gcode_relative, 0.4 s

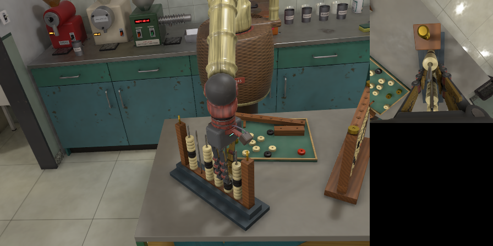R 819 -78 121, -1 0 -100, 70 -72 -1, 25. Base. Camera 1549 -79 781, -83 -12 -54, -6 99 -12

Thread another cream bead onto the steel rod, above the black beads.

G91 G1 X-0.8 Y-0.1 Z-1.2 A0.1 B0.2 C0.0 S34.7
